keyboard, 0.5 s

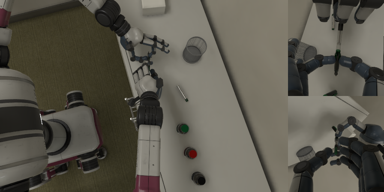R 22 781 249, 2 58 82, -73 -55 40, 14, tips 0 -16 145, 23 14 146, 0 15 147, -23 14 146. L 27 830 316, 64 60 -47, -76 54 -35, 5, tips 0 14 128, 23 -78 145, 0 -8 130, -23 -77 145. Camera 918, 0 98 19, 100 0 0

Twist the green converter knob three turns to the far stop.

R> a2 s1 i1 e37 j51 L> x5
